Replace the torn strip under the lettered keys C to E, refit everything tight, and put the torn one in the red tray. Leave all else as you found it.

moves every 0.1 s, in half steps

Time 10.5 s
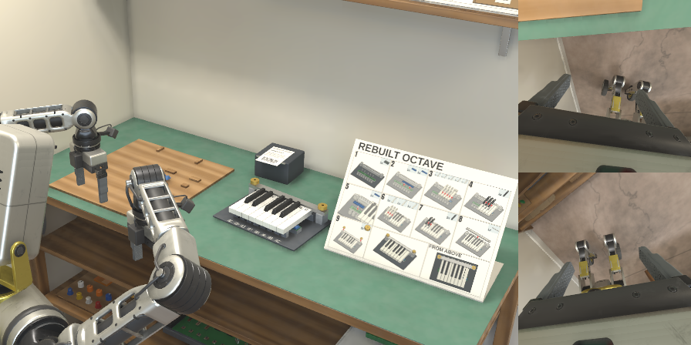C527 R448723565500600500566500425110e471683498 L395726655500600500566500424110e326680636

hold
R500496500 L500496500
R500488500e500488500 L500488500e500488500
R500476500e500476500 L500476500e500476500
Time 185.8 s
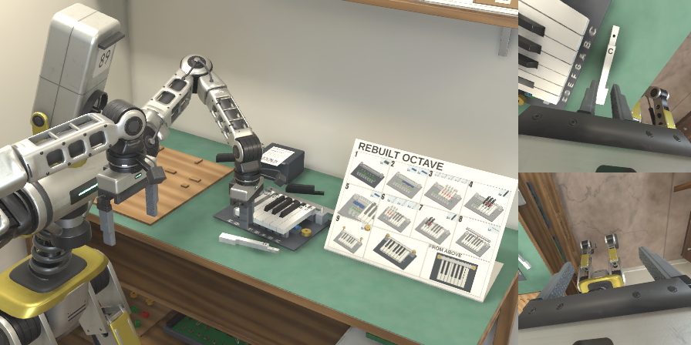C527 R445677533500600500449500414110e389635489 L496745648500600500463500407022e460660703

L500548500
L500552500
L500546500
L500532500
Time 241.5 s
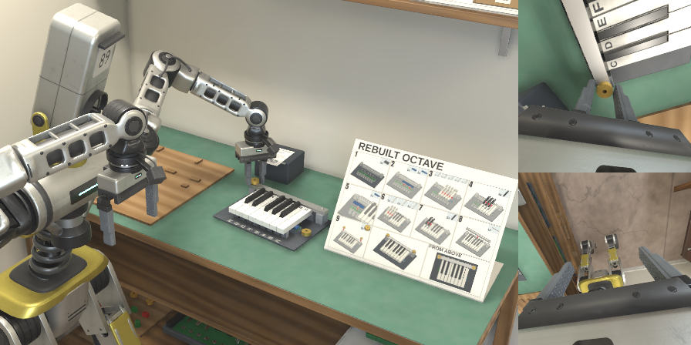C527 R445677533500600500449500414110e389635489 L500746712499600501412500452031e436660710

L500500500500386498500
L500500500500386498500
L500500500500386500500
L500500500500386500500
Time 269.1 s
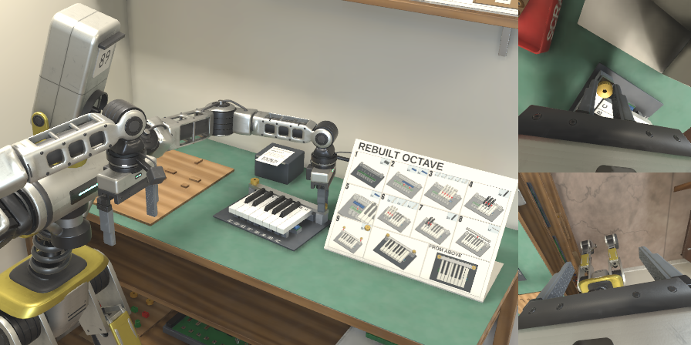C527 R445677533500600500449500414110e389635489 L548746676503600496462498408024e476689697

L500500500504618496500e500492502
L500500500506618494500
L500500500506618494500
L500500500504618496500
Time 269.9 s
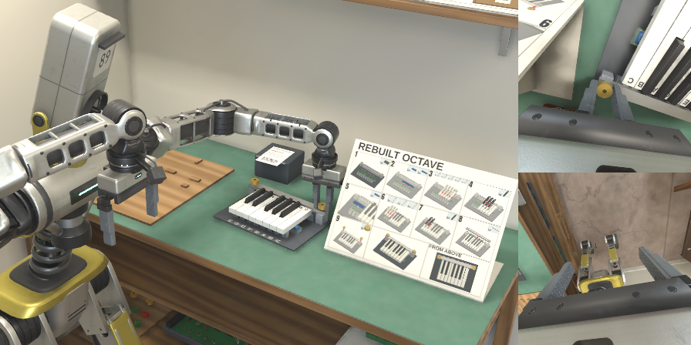C527 R445677533500600500449500414110e389635489 L548746676502600497418504557024e477689696

L500500500502618494500
L500500500502610494500
L500500500500568496500
hold
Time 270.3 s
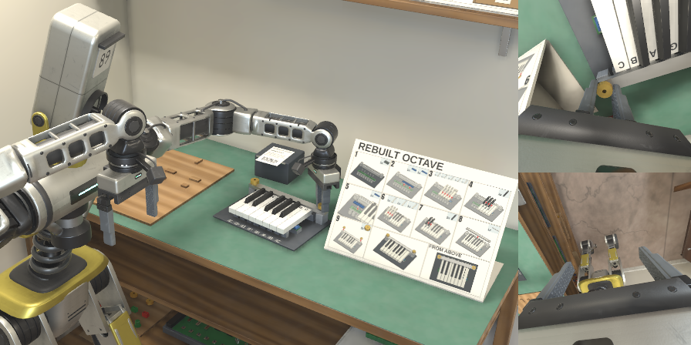C527 R445677533500600500449500414110e389635489 L548746676504600497467504594024e476689697

L500500500500504500500
hold
hold
L500500500498450502510
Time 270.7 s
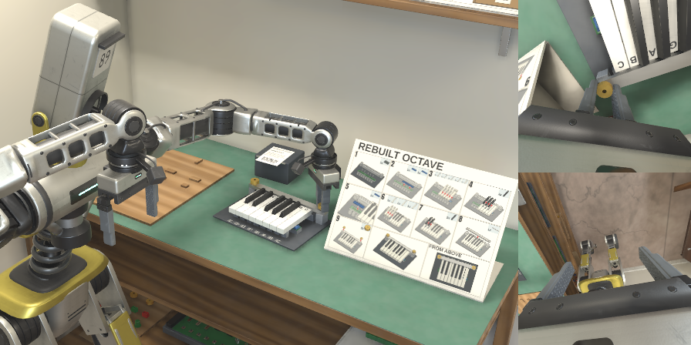C527 R445677533500600500449500414110e389635489 L548746676504600497465504593025e476689697

L500500500496400504506
L500500500494384504500
L500500500496382504500
L500498500496382504500
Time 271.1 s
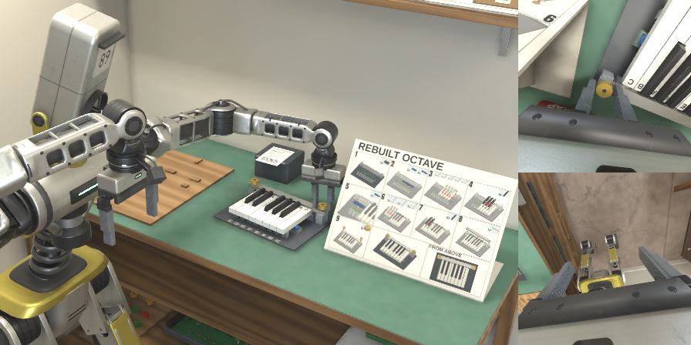C527 R445677533500600500449500414110e389635489 L548746677503600497410504542030e476689697

L500500498496382504500
L500500500496382504500
L500500500496384504500
L500500500496384504500e500494502
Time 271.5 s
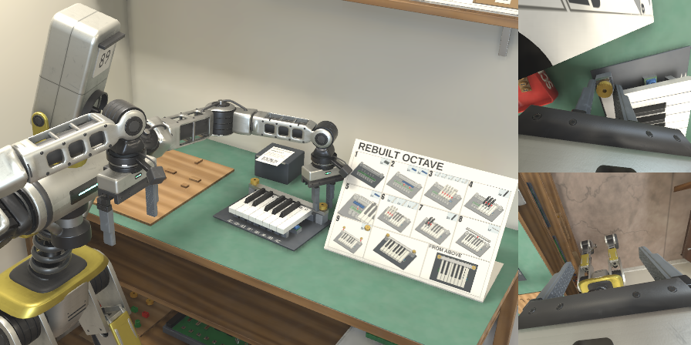C527 R445677533500600500449500414110e389635489 L548746676504600497415501447030e476689697

L500500500496382504500
L502498500496382504500
L500500500496382504500
L500502500496382504500
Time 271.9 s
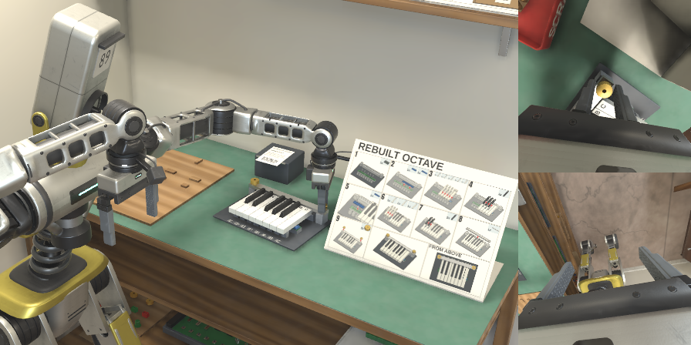C527 R445677533500600500449500414110e389635489 L548746676504600497478498403030e476689697

L500500500496382504500
L500500500496382504500
L500500500496384504500
L500500500496384504500
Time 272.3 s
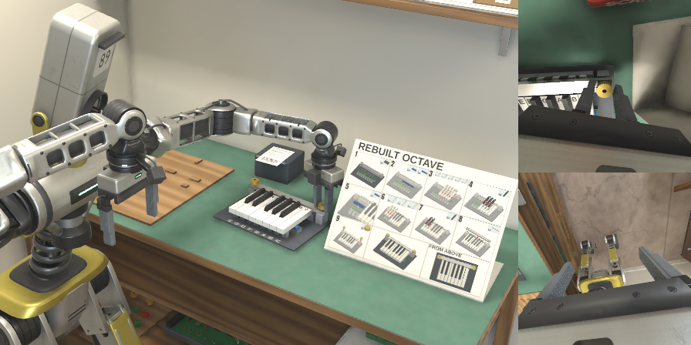C527 R445677533500600500449500414110e389635489 L548746676504600497562495422030e476689697

L500500500496382504500
L500500500494382504500
L500500500496390504500
L500500500498432502500
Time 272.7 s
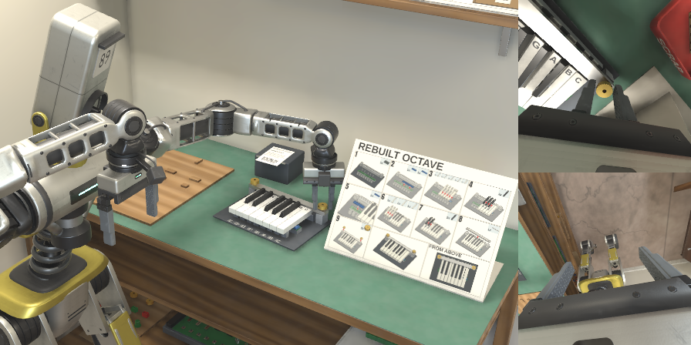C527 R445677533500600500449500414110e389635489 L548746676503600497600497503030e476689696

L500500500500476500500
hold
hold
L500500500500550498469
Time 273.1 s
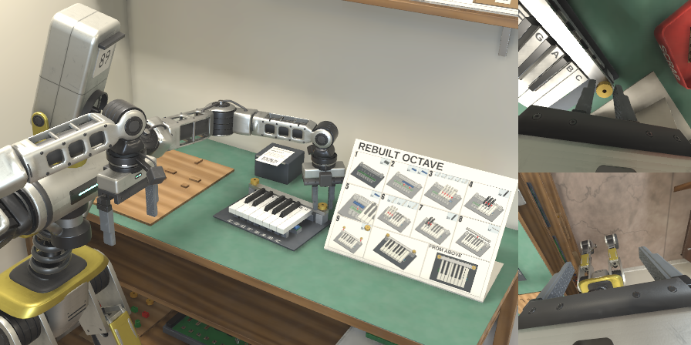C527 R445677533500600500449500414110e389635489 L548746677504600497600496503030e476689697

L500500500502600496500
L500500500504616496500
L500500500504618496500e502496500
L500500500504618494500
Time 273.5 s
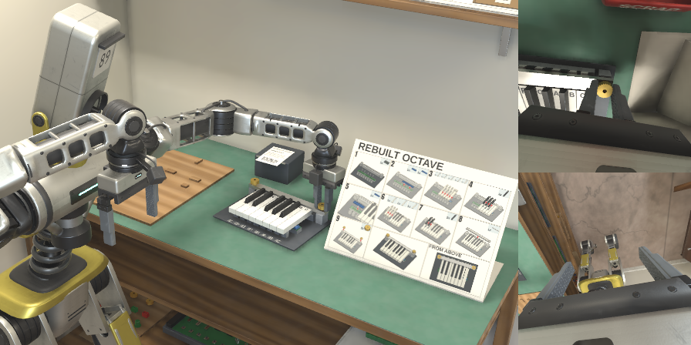C527 R445677533500600500449500414110e389635489 L548746677503600497566496425023e476689696

L500500500504618494500
L500500500504618494500
L500500500504618496500
L500500500504618496500
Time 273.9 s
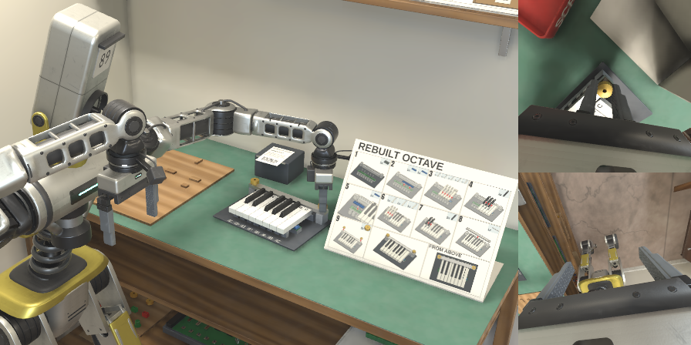C527 R445677533500600500449500414110e389635489 L548746676503600497483498402023e476689696

L500500500504618496500
L500500500504618496500
L500500500504618496500
L500500500504618494500
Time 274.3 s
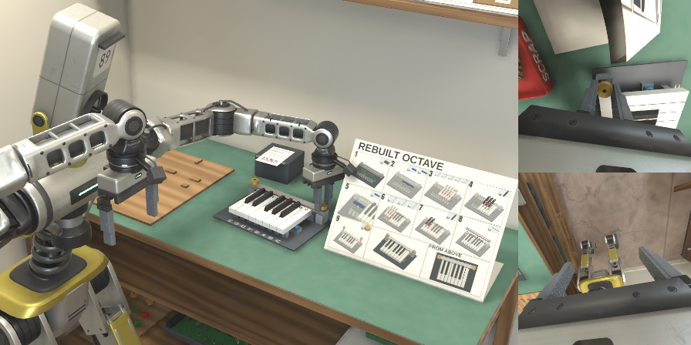C527 R445677533500600500449500414110e389635489 L548746676503600496412500452023e476689696

L500500500504618494500
L500500500506618494500
L500500500506618492500e500490504
L500500500504618492500
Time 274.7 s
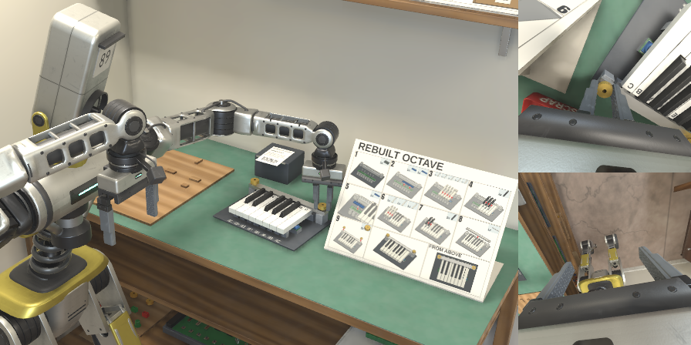C527 R445677533500600500450500414110e389635489 L548746676503600497404503528023e476689696

L500500500502616494500
L500500500502616494500
L500500500502610494500
L500500500502570496500
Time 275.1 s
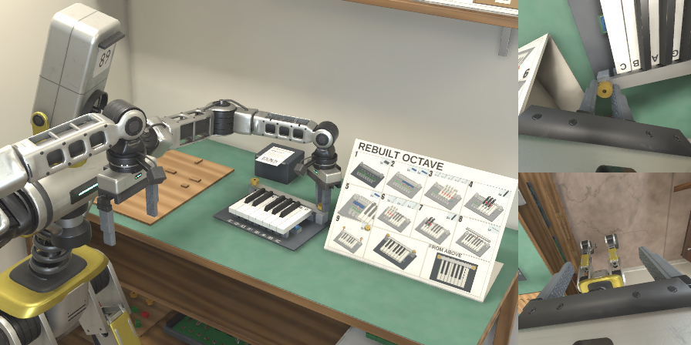C527 R445677533500600500449500414110e389635489 L548746676503600497465504593023e476689696

hold
L500500500500504498500
hold
L500500500498492498510
